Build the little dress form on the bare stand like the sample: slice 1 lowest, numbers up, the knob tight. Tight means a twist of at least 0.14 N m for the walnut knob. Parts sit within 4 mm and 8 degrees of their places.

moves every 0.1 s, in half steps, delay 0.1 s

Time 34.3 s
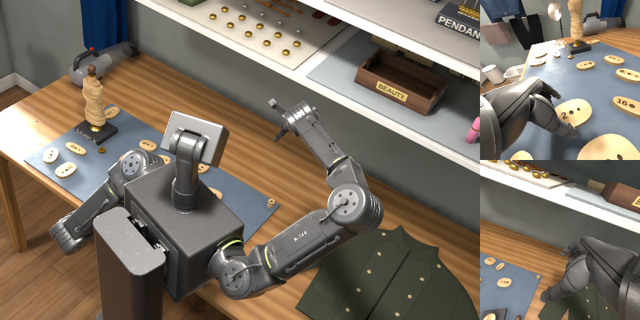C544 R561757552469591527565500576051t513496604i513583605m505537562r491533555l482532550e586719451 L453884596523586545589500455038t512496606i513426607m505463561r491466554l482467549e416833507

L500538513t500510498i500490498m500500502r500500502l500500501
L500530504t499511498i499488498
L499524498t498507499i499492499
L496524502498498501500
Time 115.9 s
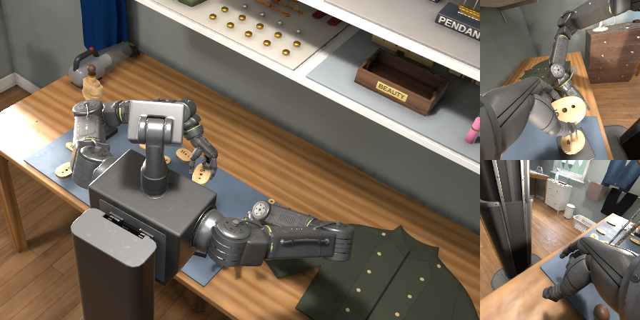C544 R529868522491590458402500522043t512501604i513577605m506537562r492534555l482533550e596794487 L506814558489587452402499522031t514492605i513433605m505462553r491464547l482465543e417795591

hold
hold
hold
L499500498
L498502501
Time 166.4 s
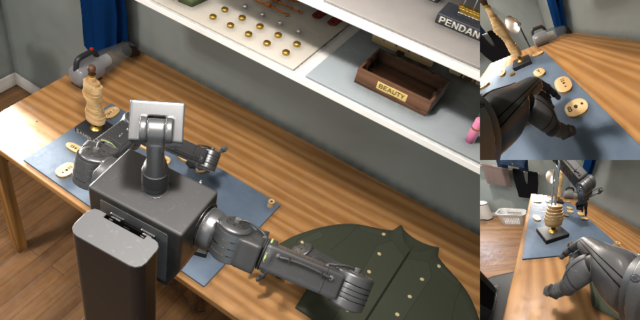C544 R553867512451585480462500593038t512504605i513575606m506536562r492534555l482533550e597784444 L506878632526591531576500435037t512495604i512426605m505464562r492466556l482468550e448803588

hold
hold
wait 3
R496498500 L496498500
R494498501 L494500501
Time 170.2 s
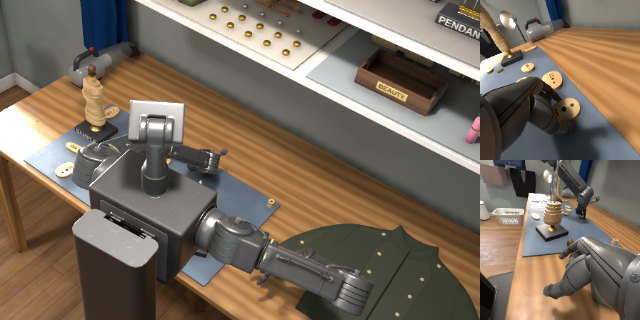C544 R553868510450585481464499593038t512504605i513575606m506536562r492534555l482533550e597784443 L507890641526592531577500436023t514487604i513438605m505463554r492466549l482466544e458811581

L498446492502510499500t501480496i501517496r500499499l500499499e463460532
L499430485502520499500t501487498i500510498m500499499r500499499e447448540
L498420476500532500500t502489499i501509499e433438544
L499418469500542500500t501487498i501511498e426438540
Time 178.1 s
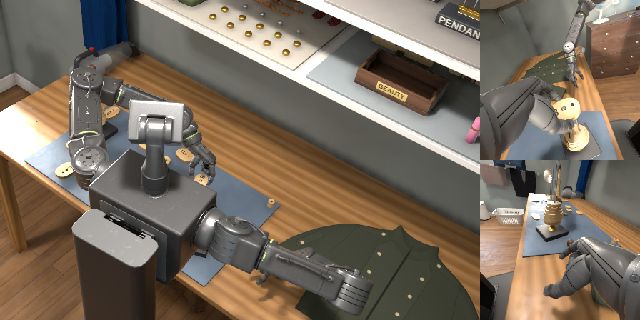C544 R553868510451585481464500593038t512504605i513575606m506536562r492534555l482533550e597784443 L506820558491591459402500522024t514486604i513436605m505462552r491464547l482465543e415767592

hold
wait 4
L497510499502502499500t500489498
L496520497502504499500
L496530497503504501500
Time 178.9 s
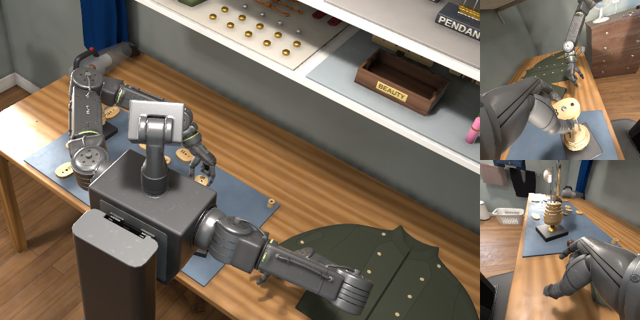C544 R553868510451585481464500593038t512504605i513575606m506536562r492534555l482533550e597784443 L506821558491591460402500522024t514486604i513436605m505462552r491464547l482465543e415767593

L497536499
L497538499
L499540498e506518503
L499546498e511520503
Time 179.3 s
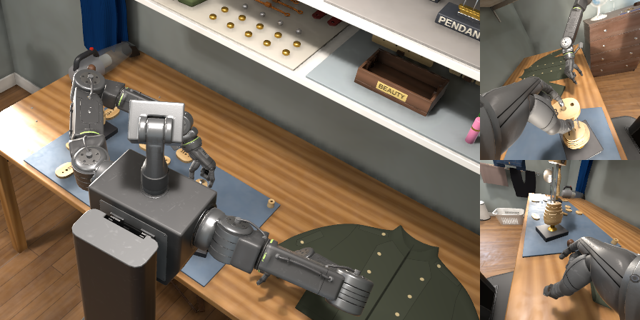C544 R553868510451585481464500593038t512504605i513575606m506536562r492534555l482533550e597784443 L506826558490591461403499524024t514486604i513436605m505462552r491464547l482465543e416770593

L497556499e511524503
L497572499e515530506
L497584499
L497588499
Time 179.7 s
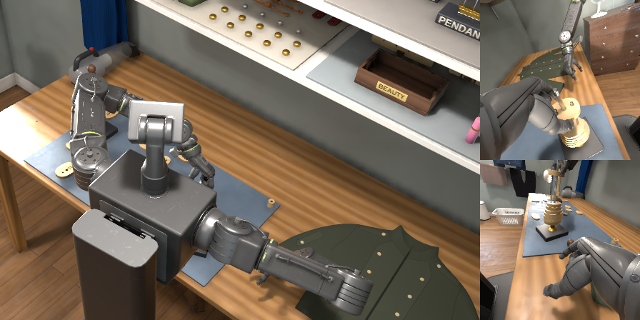C544 R553868510451585481464500593038t512504605i513575606m506536562r492534555l482533550e597784443 L506834558490591461403499524024t514486604i513436605m505462552r491464547l482465543e418773593

L496584497t500487498i501513498
L497572499t500485497i502515497
L496558497t500483497i502517496
L497542499t501480496i502519495
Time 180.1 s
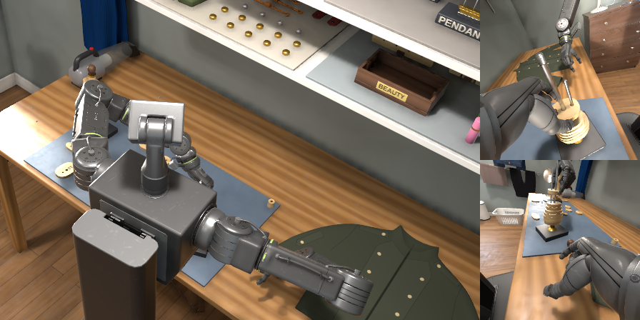C544 R553868510451585481464500593038t512504605i513575606m506536562r492534555l482533550e597784442 L506848558490591461403499524024t513486604i513436605m505462552r491464547l482465543e420780594

L497530499t501488498i501512498
L497518499t500496500i500504500
Lt500501500i500499500
Lt500501500i500499500
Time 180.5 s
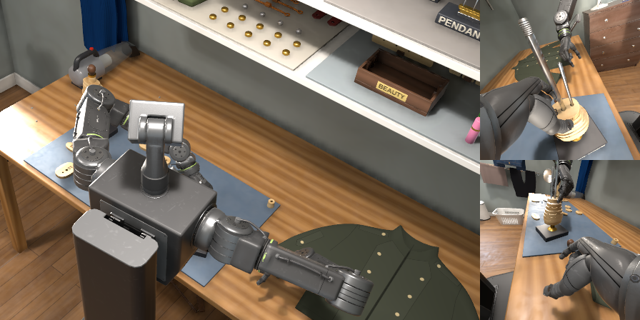C544 R553868510451585481464499593038t512504605i513575606m506536562r492534555l482533550e597784442 L506853558490591461403499524024t513486604i513436605m505462552r491464547l482465543e421784594

Lt500502500i500498500
Lt500502500i500498500
Lt500505500i500495500m500500502r500501501l500501501
Lt500504500i500496500m500501505r500502503
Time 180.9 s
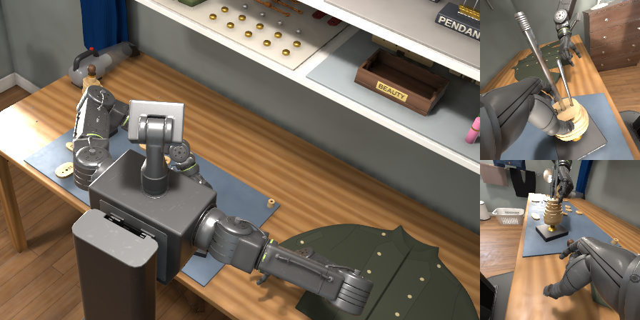C544 R553868510451585481464500593038t512504605i513575606m506536562r492534555l482533550e597784443 L505854558490592461403499524027t513488604i513434605m505462552r491464547l482465543e421784593

Lm500502506r500501505l500502504
L498498501t500502500i500498500m500501506
L501492511t500505500i500495500m500500505r500500502
L504486523i500495500r500500502l501500504e498492501
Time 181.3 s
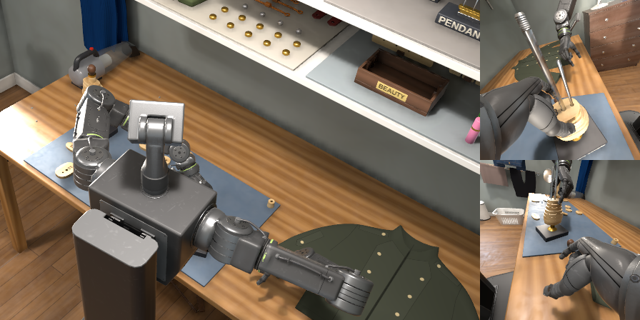C544 R553868510451585481464500593038t512504605i513575606m506536562r492534555l482533550e597784443 L506854558490592461403499524032t513492604i513430605m505464559r491466551l481467546e421784594

L504478545499496498500e493492499
L501474564499490498500m500500501r500500502l501500502
L492480573499478498500r500500502l500500501
L482492571498466501500
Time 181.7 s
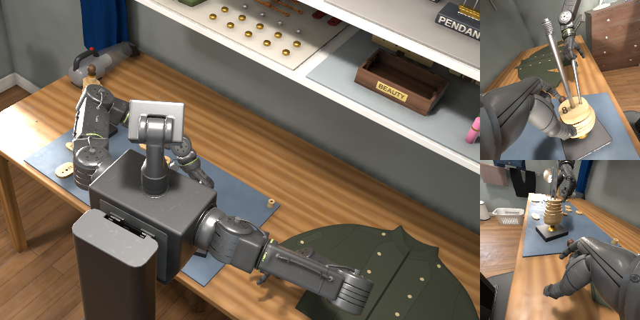C544 R553868510451585481464499593038t512504605i513575606m506536562r492534555l482533550e597784443 L506851564491591461402500522039t513497604i513425605m505464562r491466553l482467549e420783593

L472504565498456501500
L468512558497450499500
L465516553497450499500
L465518549497450499500e459488488
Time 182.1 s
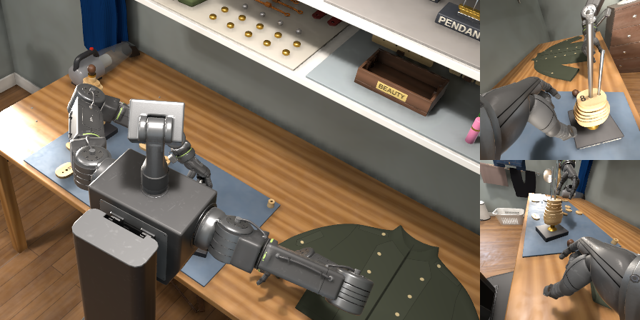C544 R553868510451585481464499593038t512504605i513575606m506536562r492534555l482533550e597784443 L504851575499591459400500502040t513497604i513425605m505464562r491466555l482467550e413782592

L466520546497450499500e465482490
L467520543498448501500e473476492
L467520541499448498500e475482491
L468520538499450498500e468494488
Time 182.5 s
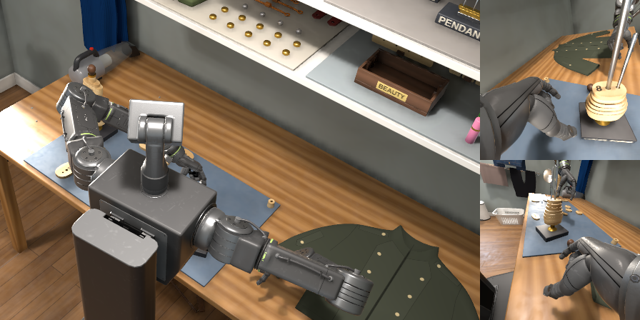C544 R553868510451585481464500593038t512504605i513575606m506536562r492534555l482533550e597784443 L499854582510590458403500475040t513497604i513425605m505464562r491466555l482467550e407780590

L468518533499450498500
L468520533496450497500
L468520533496450497500
L469520535498450496500
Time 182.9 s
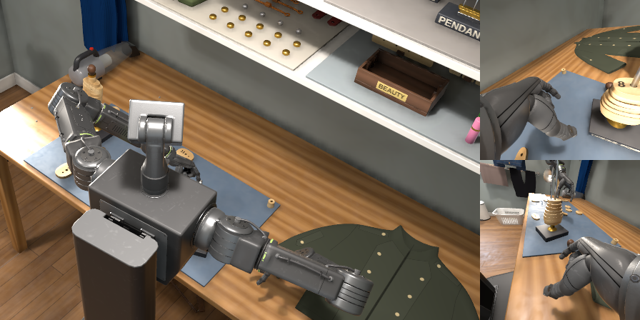C544 R553868510451585481464500593038t512504605i513575606m506536562r492534555l482533550e597784443 L495857588522590462413500450040t513497604i513425605m505464562r491466555l482467550e401780588

L467520536499448498500
L467520536499448498500
L467520536499448498500
L469522535501448497500
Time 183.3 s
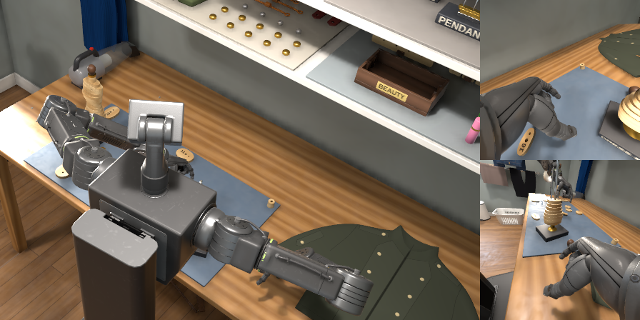C544 R553868510451585481464500593038t512504605i513575606m506536562r492534555l482533550e597784443 L491861594532589468430499429040t513497604i513425605m505464562r491466555l482467550e393789583

L469522535501448497500
L468522533501448497500
L467522536500448496500
L467522536500448496500
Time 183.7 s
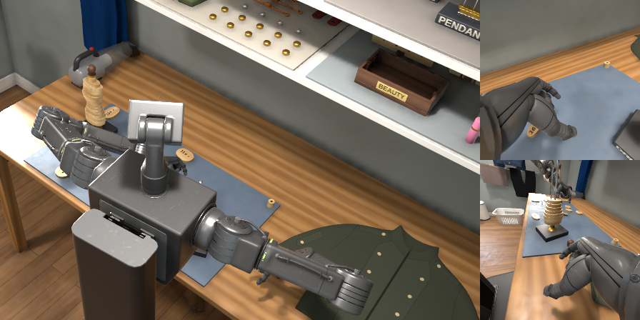C544 R553868510451585481464500593038t512504605i513575606m506536562r492534555l482533550e597784443 L486864600541589477452500413040t513497604i513425605m505464562r491466555l482467550e389795578

L467524536501448497500e496524489
L467526536501450497500
L468526538501450497500
L468528538501450497500
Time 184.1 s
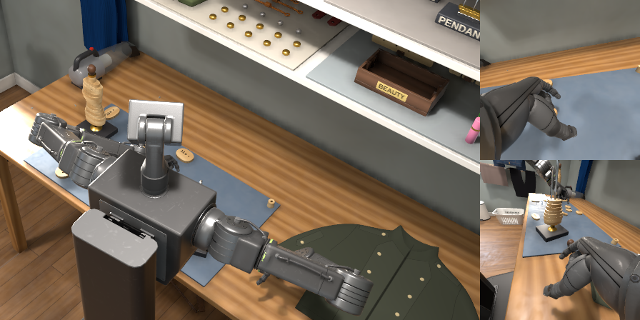C544 R553868510451585481464500593038t512504605i513575606m506536562r492534555l482533550e597784443 L482868606547588489477500403040t513497604i513425605m505464562r491466555l482467550e388799576

L469530540501450497500
L469532540501452497500
L474532539501458497500
L478532535502464499500
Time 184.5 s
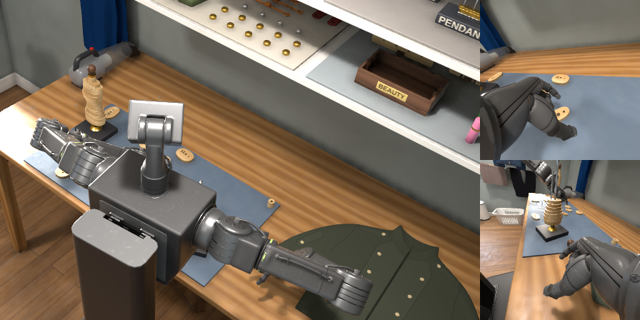C544 R553868510451585481464500593038t512504605i513575606m506536562r492534555l482533550e597784443 L477873613549587502503500400040t513497604i513425605m505464562r491466555l482467550e389803575

L488532527500476500500
L494530522
L499522514
hold
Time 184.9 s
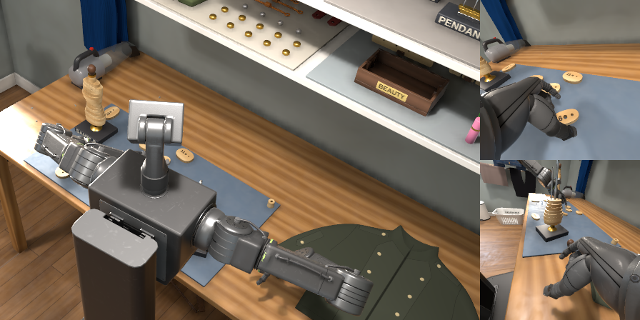C544 R553868510451585481464500593038t512504605i513575606m506536562r492534555l482533550e597784443 L475878618549587509519500402040t513497604i513425605m505464562r491466555l482467550e392807575

hold
hold
hold
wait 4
B500503498
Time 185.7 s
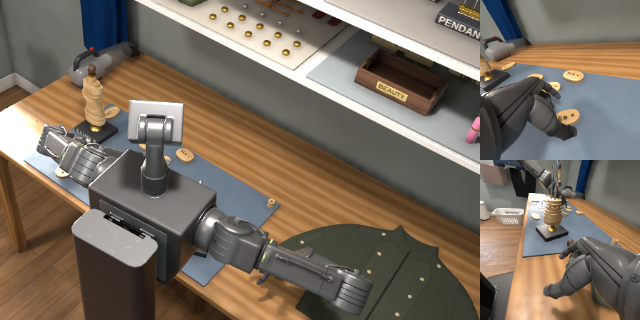C544 R553868510451585481464500593038t512504605i513575606m506536562r492534555l482533550e597784443 L475879619549587510520500402040t513497604i513425605m505464562r491466555l482467550e392808575

B498510493
B496521486
B495532478
B494543472
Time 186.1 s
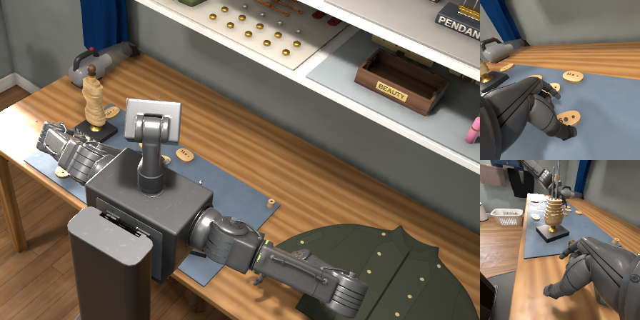C544 R549869510450585483467499594038t512504605i513575606m506536562r492534555l482533550e592784441 L474879621549587508517500401040t513497604i513425605m505464562r491466555l482467550e390808577

B492552466
B491559461
B491564457
B491567455
